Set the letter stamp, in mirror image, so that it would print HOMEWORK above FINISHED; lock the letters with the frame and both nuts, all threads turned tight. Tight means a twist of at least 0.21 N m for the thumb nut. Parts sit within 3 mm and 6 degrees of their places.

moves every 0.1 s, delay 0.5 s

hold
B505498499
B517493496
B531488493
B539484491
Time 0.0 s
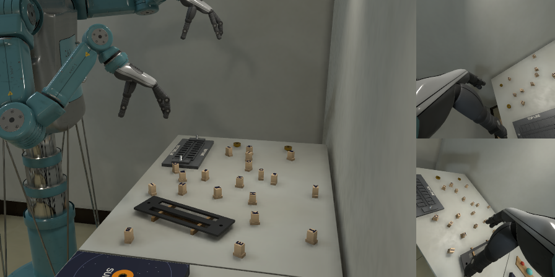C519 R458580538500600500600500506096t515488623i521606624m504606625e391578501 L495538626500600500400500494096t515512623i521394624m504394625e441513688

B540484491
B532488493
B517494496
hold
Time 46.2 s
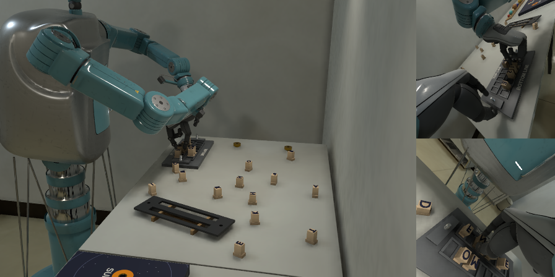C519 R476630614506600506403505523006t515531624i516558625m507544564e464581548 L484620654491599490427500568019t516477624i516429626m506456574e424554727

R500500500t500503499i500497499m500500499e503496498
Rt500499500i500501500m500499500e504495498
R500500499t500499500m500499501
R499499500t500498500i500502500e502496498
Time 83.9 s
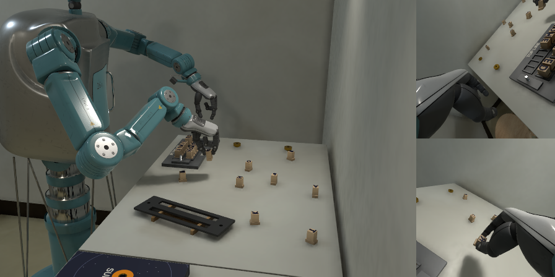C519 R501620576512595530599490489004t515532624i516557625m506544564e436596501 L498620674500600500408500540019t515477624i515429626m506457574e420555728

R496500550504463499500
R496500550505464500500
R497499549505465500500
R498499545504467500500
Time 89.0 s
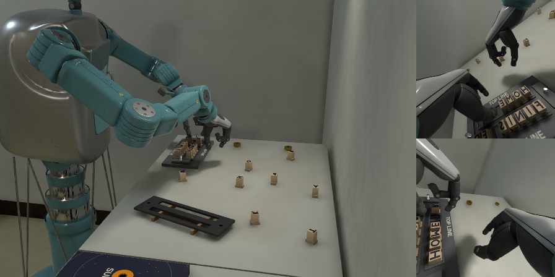C519 R508623592488597523589500545019t515523624i515571626m507544573e459577506 L489620619499599487400500509019t515477624i515429626m506457574e445579702

R513508461499524500500 L489505443496491499500e497508441
R508511476499515500500 L490509448496492499500e496502447
R504508489500507500500 L492513461497494500500e499496463
L495514476498496500500e502493478
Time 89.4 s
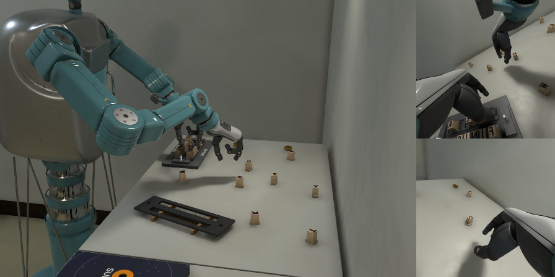C519 R517623566502597526600500494019t515523624i515571626m507544574e451578495 L485621593501598481400500494019t515477624i515429626m507457574e453589676

L498509489e502495491
Le501499498
L500500500499500500500
R500500500
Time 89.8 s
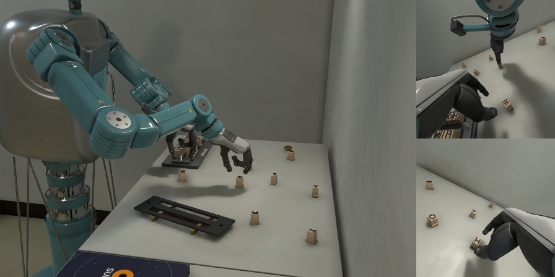C519 R522626551509597524593500464019t515523624i515571626m507544574e447579492 L481623570505597476402500481019t515477624i515429626m507457574e452592651

L500502500t500497500i500504500
L503513497t500495500i500506500
L505523495t500495500i500506500
L503518496t500495500i500507500
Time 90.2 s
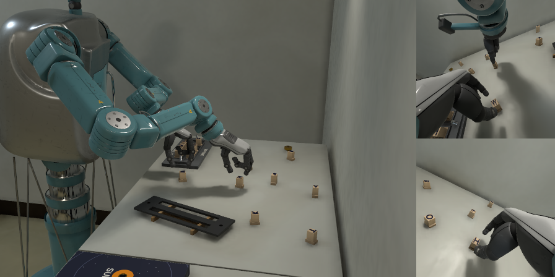C519 R523627551509597524593500464019t515523624i515571626m507544574e447579492 L480626566506597475402500478019t515477624i515429626m507457574e453590645

L501508498t500496500i500507500
Lt500496500i500507500
L500501500t500496500i501507500
Lt500498500i501504499
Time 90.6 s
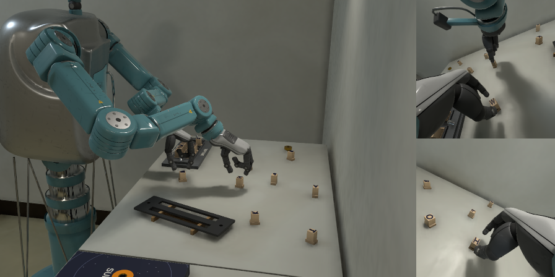C519 R523627551509597524593500464019t515523624i515571626m507544574e447579492 L481630565506597475403500478014t515474624i515433626m507457574e452591645

Lt500493498i501508497m500500498
Lt501488496i502512495m500500497
L501499500t501486496i502513495
L501493500t501485495i502514495m500500497
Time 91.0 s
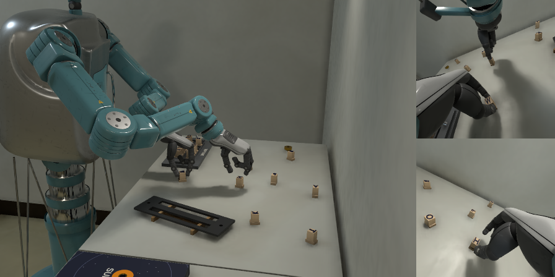C519 R523627551509597524593500464019t515523624i515571626m507544574e447579492 L481633564506597475402500478007t515470625i515440626m507457574e451592644

L501484503t501486496m500500497e507494502
L502475512499502500500m500500497e514488515
L504470525497505501500m500500497e517486531
L507476541495508503500e512490553
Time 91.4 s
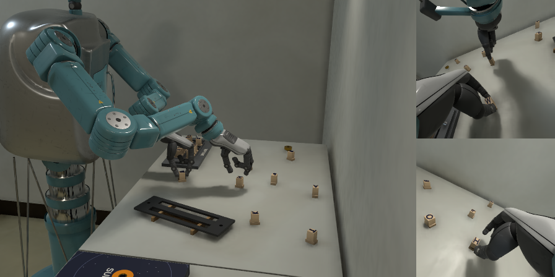C519 R523627551509597524593500464019t515523624i515571626m507544574e447579492 L481634564506597475402500478005t515470624i516442626m507457572e451592644

L510486554494510504500m500500497e504493571
L511494561494512504500e495491580
L511499562494513504500m500500497e487487581
L511501562494513504500e480481578
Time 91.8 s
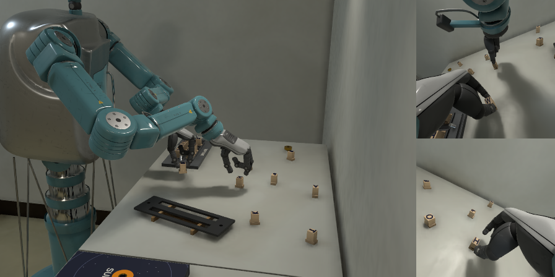C519 R523626551509597524593500464019t515523624i515571626m507544574e447579492 L482626567505596473402500480005t515469624i516442626m507457569e454590646

L512501562494512504500e474475571
L511500559495512505500t502486496m500499498
L510500553495511504500
L508502539496508503500
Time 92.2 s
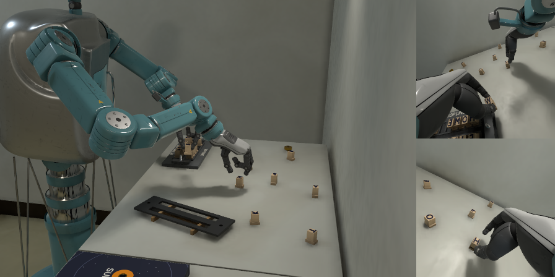C519 R523627551509597524593500464019t515523624i515571626m507544574e447579492 L485620590495594465400494496005t515469624i516442626m507456566e456586674

L505503523498504502500
L502502509
hold
L500500500
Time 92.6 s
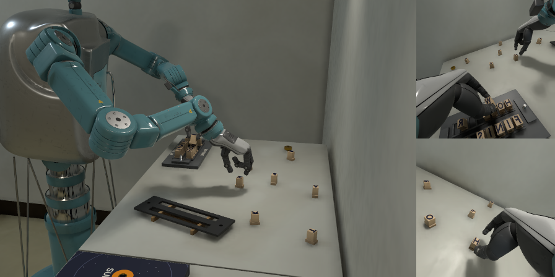C519 R523626551509597524593500464019t515523624i515571626m507544574e447579492 L489620615483590460402488515005t515469624i516442626m507456564e446576704

hold
L500502500
L500509500
L499517500500500501500
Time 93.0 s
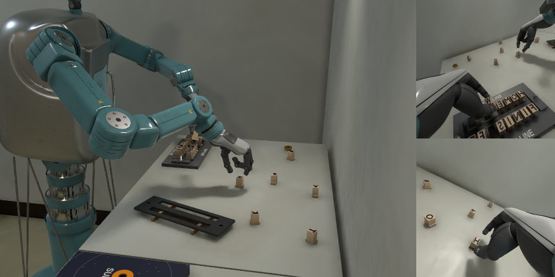C519 R523627551509597524593500464019t515523624i515571626m507544574e447579492 L491621624479588458403486521006t515469624i516442626m507455563e440570713

L500517500
L500513500
L500510500
L500507500
L501504501
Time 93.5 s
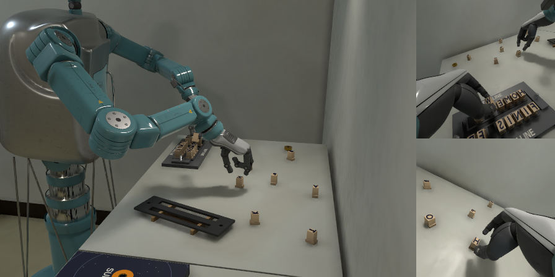C519 R523627551509597524593500464019t515523624i515571626m507544574e447579492 L491623624478588458403486520006t515469624i516442626m507455563e440571712

L502501502
L502500502
L502500501501500499500
L499502499505500495500
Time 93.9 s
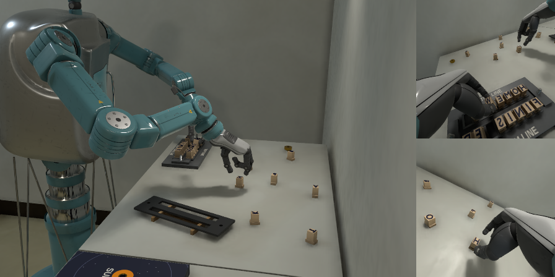C519 R523627551509597524593500464019t515523624i515571626m507544574e447579492 L491629624478588458403485521006t515469624i516442626m507455563e439574711

L496503496510500490500
L494503495512500488500e503508493
L495503495511500489500e503508492
L497502497507500493500e502506494
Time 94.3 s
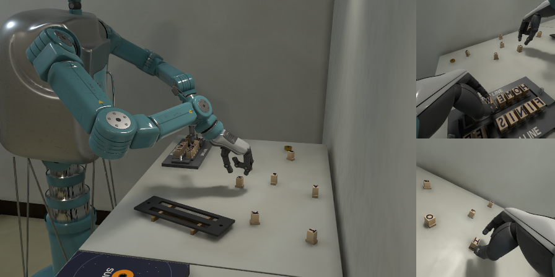C519 R523627551509597524593500464019t515523624i515571626m507544574e447579492 L491629625478588458403486521006t516469624i516442626m507455563e439574711

hold
hold
L500501500
R500502500t500503500i500497500 Lt501489497i502510497
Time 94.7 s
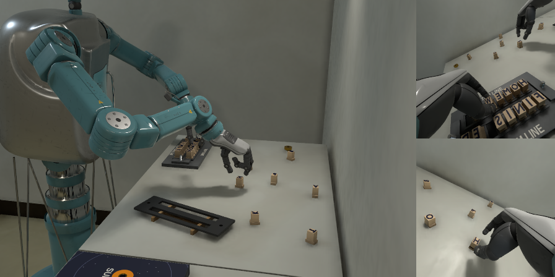C519 R523627551509597524593500464019t515523624i515571626m507544574e447579492 L490631624491595471402496519006t516470624i516442626m507455563e439576709

R503512502t500505500i500494500 Lt500496499i500503499
R506522504t500505500 L500500500t500501500i500499500
R505519504t500505500i500494500 Lt500501500i500499500
R502509502t500505500i500494500 L501499500t500502500i500498500
R500502501t500504500i500494500 Lt500502500i500498500
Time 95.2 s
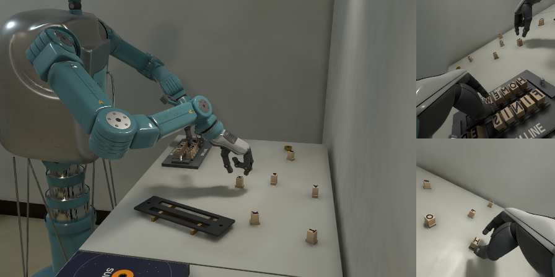C519 R523627551509597524593500464019t515523624i515571626m507544574e447579492 L490631623495597475402500519006t516470624i516442626m507455563e440578708

Rt500504500i501494500 L501499500t500506500i499493500m500500502
Rt500502499i500497499 L501494499t500508500i499490500m500501505
Rt500507498i501493497m500500499 L503488499t500505500m500501504
Rt501512496i502488495m500500497 L508486502500497500500t500501500m499501507
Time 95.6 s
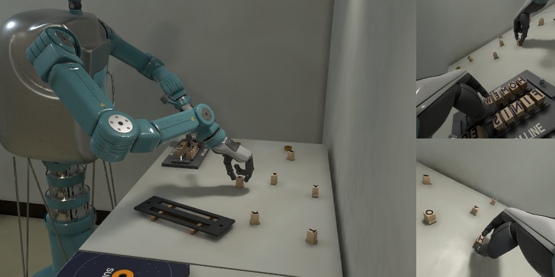C519 R524633552509597524593500464011t515528624i515565626m507544574e447582495 L490631623494597475402499519008t516471624i516440626m507455563e440578708

R500499500t501514496i502487496 L515485505500494500500
R500492500m500500497 L528485508500490500500m500500505
R499483502m500500497 L541485512500486500500
R494474511500500499500m500500497 L548490514500482500500m500500502e516495488
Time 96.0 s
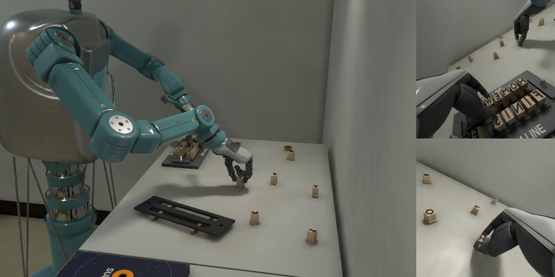C519 R524634553509597524593500464007t515531625i516561626m507544574e447583495 L490630623494597475402499519016t516476624i515434626m507456565e440577708

R488470522500499498500m500500497 L551496515500481499500m500500502e517496485
R479477536501497497500 L550499515500482499500
R473487547502497497500t502513496m500500497e507509518 L546500514500483499500
R469495553502497497500e507513525 L534500510500487499500
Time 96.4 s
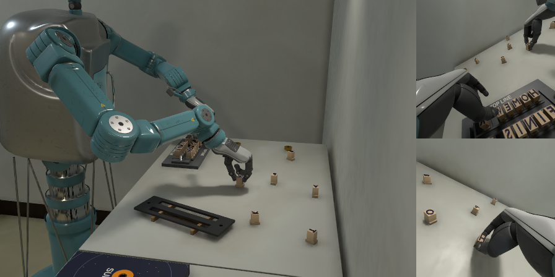C519 R524632553509597524593500464005t515532624i516560625m507544571e447582495 L497623625497597474401499511019t516477624i515429626m506457572e443575707

R468498555502496496500e506516530 L521500506500492499500
R468500555502496496500m500500497e505518534 L510500503
R469501555503496497500e504518537
R469501555503496497500e503516540
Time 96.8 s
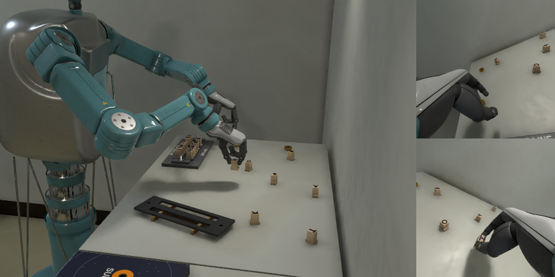C519 R519622562512596525594498466005t515532624i516559626m507544568e449582497 L518621632503597474401499485019t516477624i515429626m506457574e450573701

R468500554503497496500m500501498e501515542
R468500554502497496500e499513545
R469501554502496497500e497511546
R471501551503496497500e495509543
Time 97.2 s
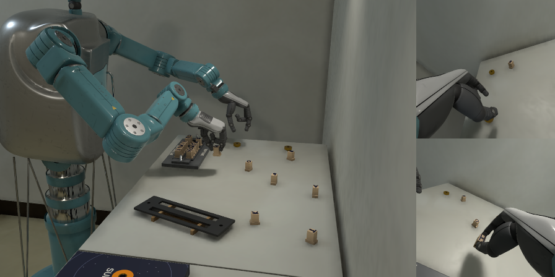C519 R506620585516594529595493470005t515532624i516560626m507544565e452588509 L529621635507597475404500472019t516477624i515429626m507457574e454573696

R474501545503497497500e493506539
R482501531
R490502517501499499500
R496502507
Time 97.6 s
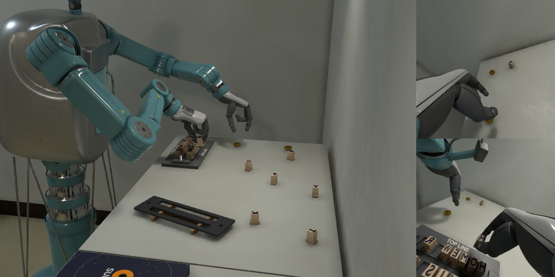C519 R492620608519592533596489475005t515532624i516560626m507545563e452595527 L529621635508597475404500472019t516477624i515429626m507457574e454574696

hold
hold
hold
R499509500501501500500
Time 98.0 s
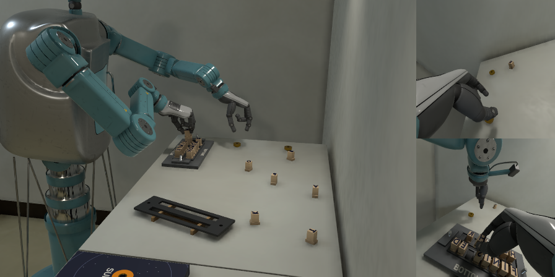C519 R481620627521590537597486478006t515532624i516560626m507545562e450597543 L529621635508596475404500472019t516477624i515429626m507457574e454573696

R498518500
R499518500500501500500
R500514500
R500509500
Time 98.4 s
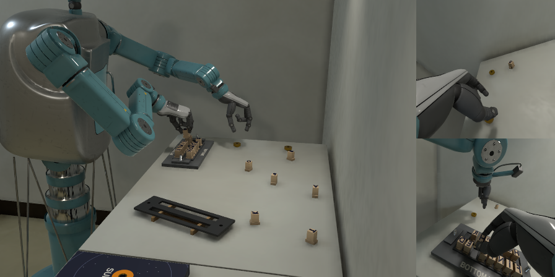C519 R480621629522590538597486479006t515532624i516560626m507545562e449598545 L529621635508596475404500472019t516477624i515429626m507457574e454573696

R500506499
R499503499
R498502499
R497501499
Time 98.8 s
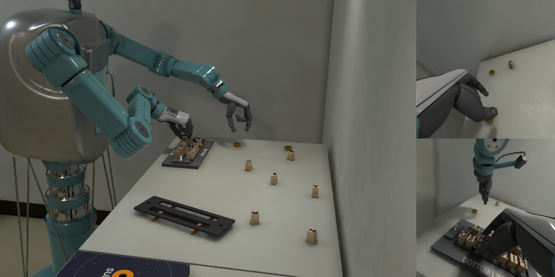C519 R480627629522590538596486477006t515532624i516560626m507545562e447600544 L529621635508596475404500472019t516477624i515429626m507457574e454573696

R498500499500500501500e503499500
R501501501497500505500e505496505
R503503503493500509500
R505503504491500511500e511488516
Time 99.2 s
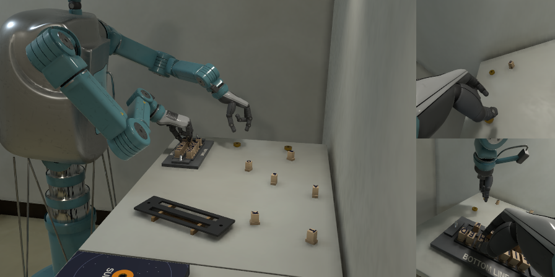C519 R480629629522590538596486477006t515532624i516560626m507545562e446600544 L529621635508596475404500472019t516477624i515429626m507457574e454573696

R505503504491500511500e516484515
R503502503495500507500e511489510
R501501501498500503500
hold
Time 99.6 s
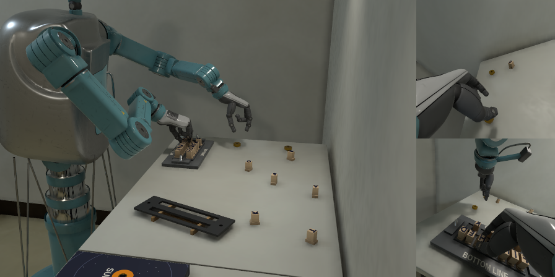C519 R479630629518592535597490477005t515532624i516560626m507545562e447600544 L529621635508597475404500472019t516477624i515429626m507457574e454574696

hold
R500500500t501509498i502490497
Rt500503499i500497499e505496499
R500499500t500499500i500501500
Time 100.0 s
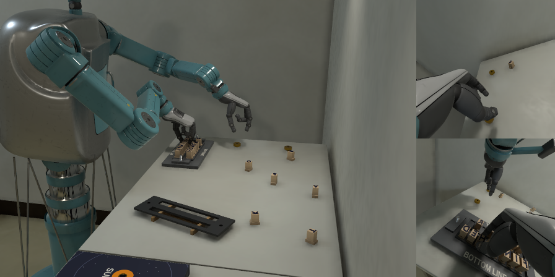C519 R481631630506596526597499478005t515532624i516560626m507545562e451595550 L529621635508596475404500472019t516477624i515429626m507457574e454573696

Rt500499500e506494499
R499499500t500498500i500502500
R499498500t500498500i499502500
R498494500t500494500i499507500m500500502
R499489499t500493500i500509500e499501501
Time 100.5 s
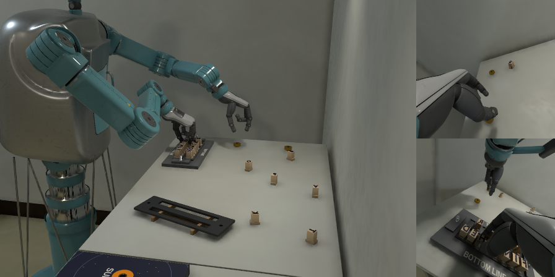C519 R480631630506597525598500478006t515532624i516560626m507545562e452594550 L529621635508596475404500472019t516477624i515429626m507457574e454574696

R502486493t500495500i500507499m500500505
R505487484501499500500m499499508
R512489469502498499500i500501500m499498508
R516493456502497499500m499499507
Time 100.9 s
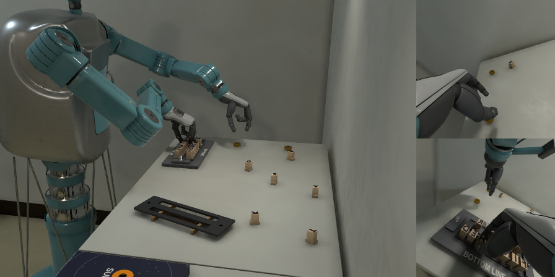C519 R480630629506597525598500478010t515529624i515563626m507545562e454593550 L529621635508596475404500472019t516477624i515429626m507457574e454573696

R519496448503497500500m500499503e502495441
R519499445503497500500i500499500m500500502e498491437 L500500499500499500500
R520500444503497499500e493488436 L500500491499496500500
R521501444503496499500m500501501e488485438 L499500480497491499500
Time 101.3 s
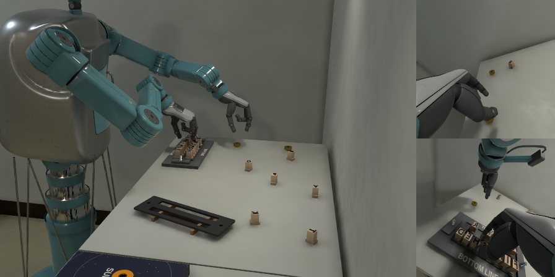C519 R481625626506596526598500478019t515524624i515571625m507545567e454593547 L529621635508596475404500472019t516477624i515429626m507457574e454574696

R521501444503496500500e483482441 L499500464495485498500
R520500443503497500500e480479445 L498501449493479497500
R520500443503497500500e478476449 L497501440492475495500
R520500443503497500500e477474454 L497502437492473494500
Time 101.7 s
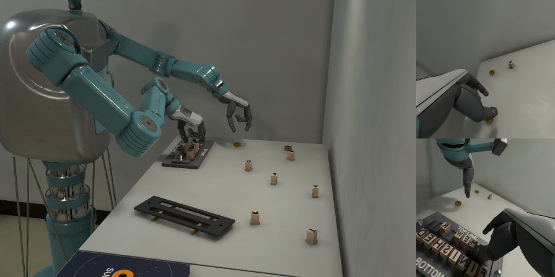C519 R489623606505595530598500483019t515523624i515571626m506543573e455591523 L529621635508596475404500471019t516477624i515429626m507457574e454574696

R520500444503497500500e476473460 L497505438493474494500
R520500444503497499500e477473466 L497509442494476494500e500501426
R521500444503497499500 L498513456496482494500e499494442
R521500444503496500500 L499515472498488496500e499493461
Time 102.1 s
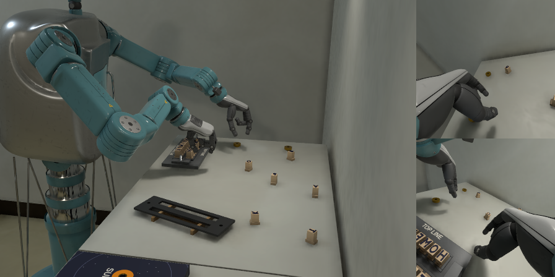C519 R498623582504594535599500488019t515523624i515571626m506544574e449583498 L529621620516594470412500452019t516477624i515429626m507457574e458578683

R520500445503496500500 L499510488498494498500e499496481
R520501444503497500500 L500503496
R520500444503497500500
R520501444503497500500
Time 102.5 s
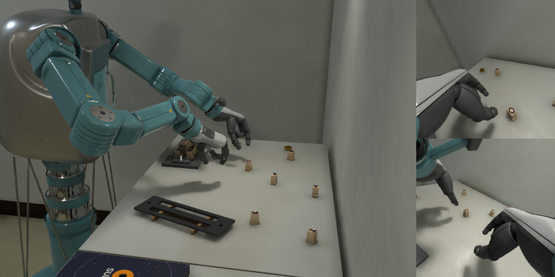C519 R506623558503592539600500493019t515523624i515571626m506544574e439572480 L529623594535589470436499423019t516477624i515429626m507457574e460583653

R521500444503497500500
R520500445503496500500
R519502448503496500500
R518504452503497499500
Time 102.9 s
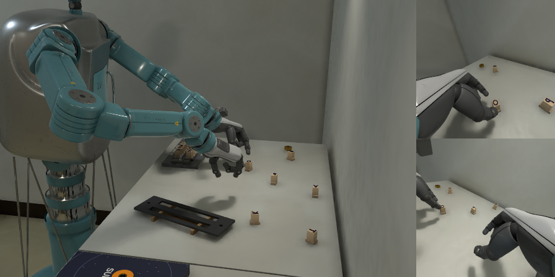C519 R515623534501590543600500498019t515523624i515571626m506544574e433562472 L529627587542586473446500416019t516477624i515429626m507457574e460581642

R513508465502498499500
R507510479
R503508490499499500500
hold
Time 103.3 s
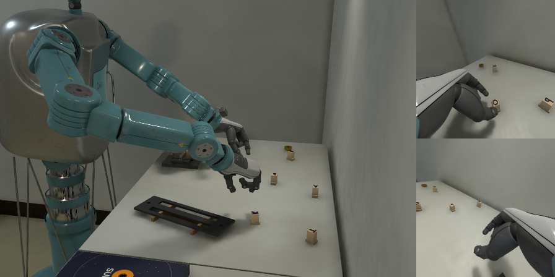C519 R524623510498588547600501503019t515523624i515571626m506544574e433560472 L529627587542586472445500416019t516477624i515429626m507457574e460581642

hold
hold
L506513498501501500500t499495500i500507500e502495494
L512523496e502491487
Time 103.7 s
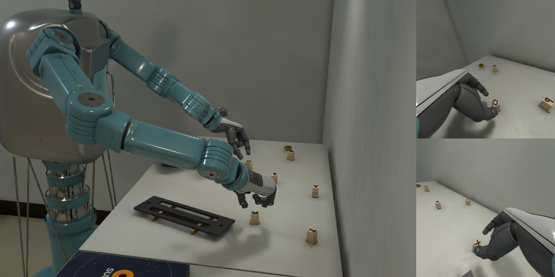C519 R530626495497586550600500506019t515523624i515571626m506544574e439565477 L529627587542587472445500416019t516477624i515429626m507457574e460581642

L511518497500501500500t499495500i500507500e502492489
L505508498t500495500i501508500e501495495
Lt500495500i501507500
Li501508500
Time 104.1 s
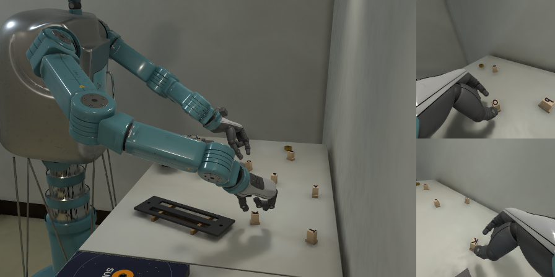C519 R530627494497587550600500507019t515523624i515571626m506544574e440566478 L529627587542586472445500416019t516477624i515429626m507457574e460581642

Lt500499500i500504499
Lt501494498i501508497m500500499
Lt501489496i502512495m500500497
L500499500t501485495i502513495
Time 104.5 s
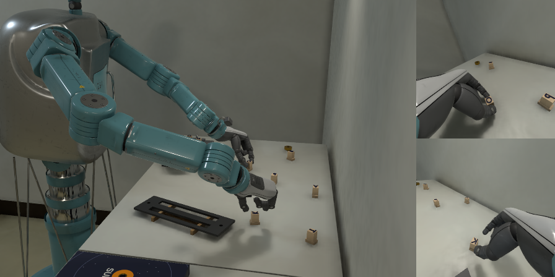C519 R530627494497587550600500507019t515523624i515571626m506544574e440566478 L533634586541587472444500417010t515472625i515437626m507457574e461578638

L500493500m500500497
L499484502500501500500i502513496m500500497
L493475509500507501500m500500497
L486470518500513502500t502486496m500500497
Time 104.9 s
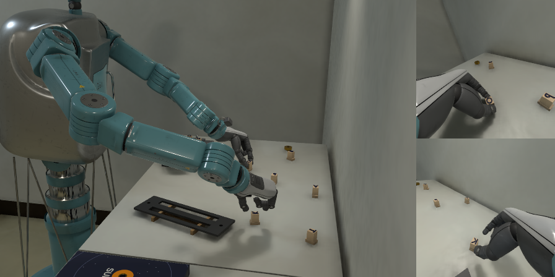C519 R530627494497587550600500507019t515523624i515571626m506544574e440566478 L533634585541587472444500417006t515471625i516441626m507457574e461578638

L476476529500522504500e509494570
L468485538501529506500m500500497e500496582
L462493544502533506500
L460498545503535506500
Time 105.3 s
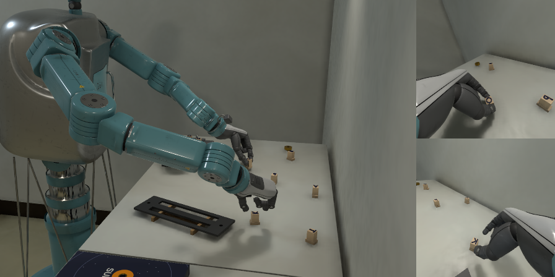C519 R530627494497587550600500507019t515523624i515571626m506544574e440566478 L532631586541587472443500418005t515470624i516442626m507457571e462577640

L459500545503536507500m500500497
L459500544504536507500
L461500542504534506500e472471557
L465500537504531505500m500499498e474471546
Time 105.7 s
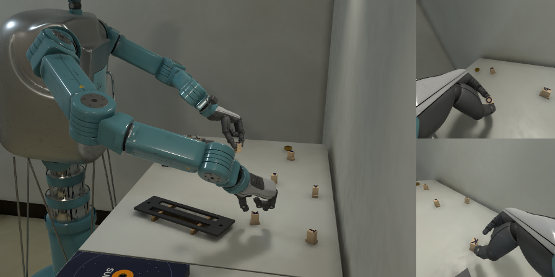C519 R530627494497587550600500507019t515523624i515571626m506544574e440566478 L522621596527589462422497438005t515469624i516442626m507456568e464575667

L475501527503523503500e480480530
L485503517502514502500e488489516
L493503508501507502500
hold
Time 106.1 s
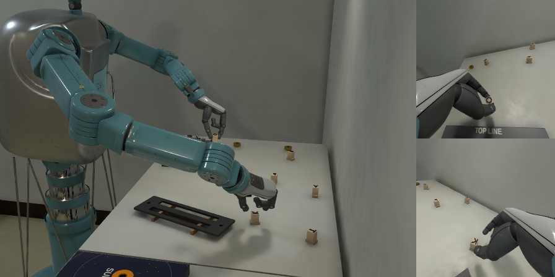C519 R530627494497587550600500507019t515523624i515571626m506544574e440566478 L504620615499592460402491484005t515469624i516442626m507456564e454569699

hold
L500500500
L500501500
L499508500500497499500
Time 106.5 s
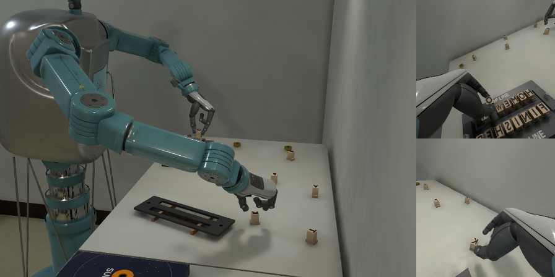C519 R530627494497587550600500507019t515523624i515571626m506544574e440566478 L492621627482593468402487517005t515469624i516442626m507455563e445561713

L498516500501494498500
L498517500501495498500
L500514500
L500510500
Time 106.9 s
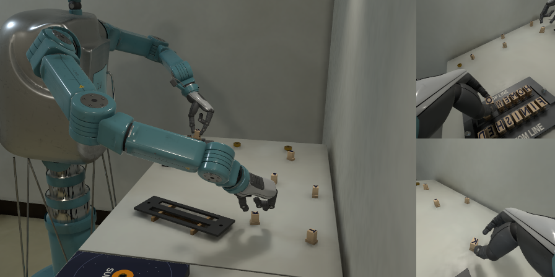C519 R530627494497587550600500507019t515523624i515571626m506544574e440566478 L491621628481593469403486519005t515469624i516442626m507455563e445560713

L500506500
L501503499
L501502498
L501501498
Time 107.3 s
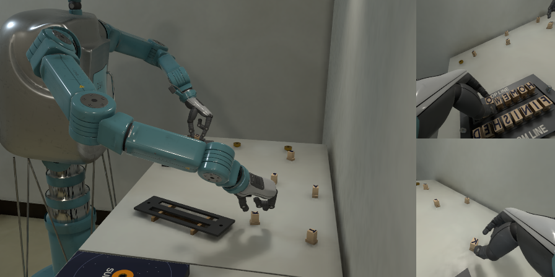C519 R530627494497587550600500507019t515523624i515571626m506544574e440566478 L491627628484594468402488513005t515469624i516442626m507455563e444564712

L501500499
L500501501495500497500
L499503503490500494500
L497505506488500493500t502487497
